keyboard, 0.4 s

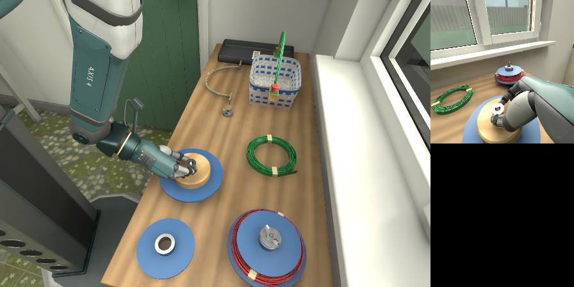R -62 466 346, 60 68 43, 57 1 -82, 10, tips 15 29 124, 15 64 125, 7 44 63. Camera 552, 1 75 67, 100 -1 0

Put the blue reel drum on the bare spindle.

> a1 f10 x10
